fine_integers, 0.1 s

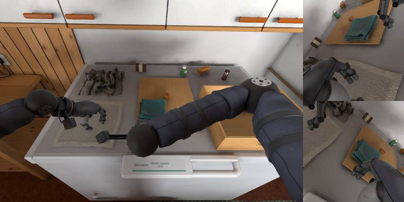R 396 54 67, 0 0 -100, 100 -1 0, 66, tips 15 6 124, 23 87 125, 6 88 125, -10 41 66, -21 39 60. L 469 246 66, 0 0 -100, -76 65 0, 36, tips 15 -21 124, 24 -72 126, 7 -72 125, -9 -40 66, -22 -39 59. Base. Head 0 45. Camera 132 26 542, 71 -1 -71, 0 -100 2
39577,5409,6731,-22348,-22077,-99,6626,1501,633,12428,2343,8734,12489,580,8786,12528,-976,4067,6608,-2114,3922,5950,46944,24624,6617,13034,-28544,-59,3605,1512,-2125,12439,2398,-7219,12572,653,-7242,12525,-946,-4012,6598,-2155,-3862,5942,0,0,0,-3,7842

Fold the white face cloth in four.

39581,5420,6730,-22348,-22080,-98,6611,1509,651,12430,2337,8800,12498,567,8857,12503,-978,4066,6612,-2168,3930,5950,46941,24629,6613,13028,-28544,-64,3590,1460,-2124,12491,2400,-7212,12574,650,-7237,12528,-947,-4017,6605,-2139,-3856,5944,173,1,87,15,7829
